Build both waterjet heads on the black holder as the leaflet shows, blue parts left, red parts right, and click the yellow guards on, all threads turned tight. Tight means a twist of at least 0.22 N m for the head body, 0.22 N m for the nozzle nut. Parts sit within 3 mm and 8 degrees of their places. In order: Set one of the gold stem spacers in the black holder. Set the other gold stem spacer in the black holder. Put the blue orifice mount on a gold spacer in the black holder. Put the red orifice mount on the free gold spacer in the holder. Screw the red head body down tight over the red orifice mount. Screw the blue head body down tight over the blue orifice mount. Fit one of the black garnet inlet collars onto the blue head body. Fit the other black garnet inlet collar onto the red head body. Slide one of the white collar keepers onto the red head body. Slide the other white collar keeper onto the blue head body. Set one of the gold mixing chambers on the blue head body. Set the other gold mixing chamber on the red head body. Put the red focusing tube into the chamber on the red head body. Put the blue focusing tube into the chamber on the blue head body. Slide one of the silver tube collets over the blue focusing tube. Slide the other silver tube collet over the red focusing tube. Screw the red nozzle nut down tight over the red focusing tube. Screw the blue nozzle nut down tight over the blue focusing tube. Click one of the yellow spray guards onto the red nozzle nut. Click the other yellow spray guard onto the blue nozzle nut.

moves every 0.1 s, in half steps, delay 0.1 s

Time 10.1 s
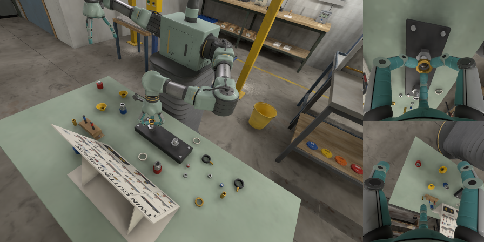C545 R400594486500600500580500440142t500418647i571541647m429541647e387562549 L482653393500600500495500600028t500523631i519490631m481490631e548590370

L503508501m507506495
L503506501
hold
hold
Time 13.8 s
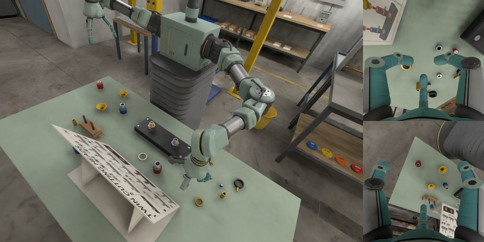C545 R401594486500600500580500440142t500418647i571541647m429541647e387562549 L529656323499600500458499591046t500531633i526485632m473485632e580588372

L553542426499488498500
L534552454
L517542481497496499500
L506520494
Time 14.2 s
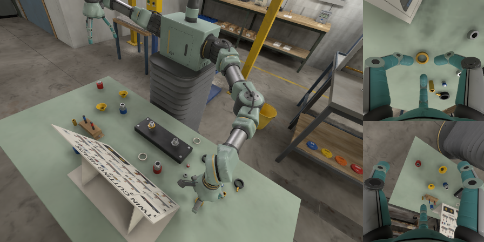C545 R401594485500600500580500440142t500418647i571541647m429541647e387562549 L538665310500600501452499588046t500531633i526485632m473485632e572592371

hold
hold
hold
hold
hold
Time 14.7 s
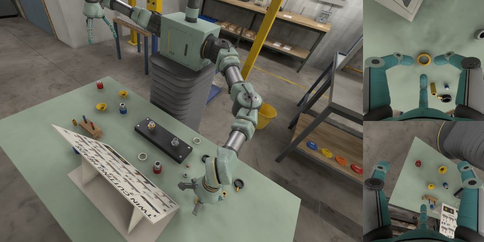C545 R401594486500600500580500440142t500418647i571541647m429541647e387562549 L538666309500600500452500588046t500531633i526485632m473485632e572594371

L500496504
L498496505
hold
hold
hold
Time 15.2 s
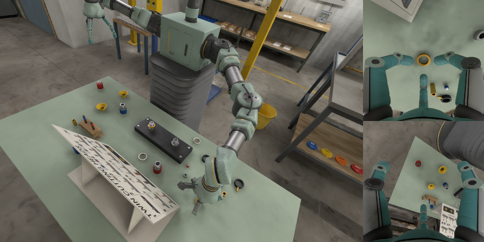C545 R401594486500600500580500440142t500418647i571541647m429541647e387562549 L538666310500600500452500588046t500531633i526485632m473485632e572594371

L499512503
L497526504
L498534505
L500530504
hold
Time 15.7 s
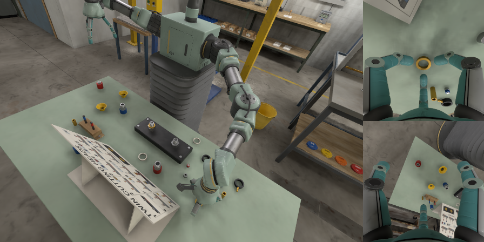C545 R401594486500600500580500440142t500418647i571541647m429541647e387562549 L538669310500600500452500588046t500531633i526485632m473485632e570596371

L502506504
hold
hold
hold
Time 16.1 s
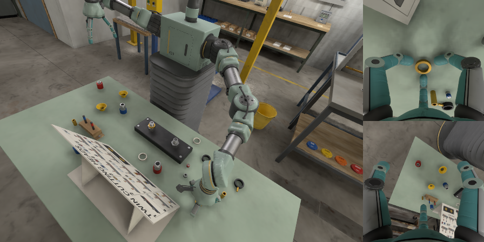C545 R401594486500600500580500440142t500418647i571541647m429541647e387562549 L538672310500600500452500588046t500531632i527485632m474485632e570597371

Lt500496500i496502500m504502500
hold
hold
Lt500495501i496502501m504502501
Li496502501
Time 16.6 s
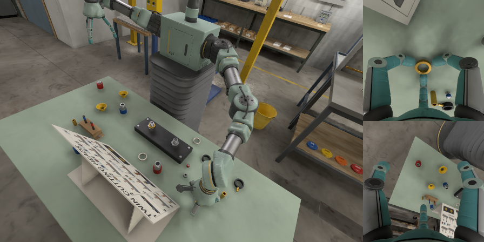C545 R401594486500600500580500440142t500418647i571541647m429541647e387562549 L538672310500600500452500588039t500528632i523486632m477487632e570597371

Lm504502501
Lt500497500i496503500m504502500
Lt500497500i496503500m504503500
Lt500501499i499501499m501501499
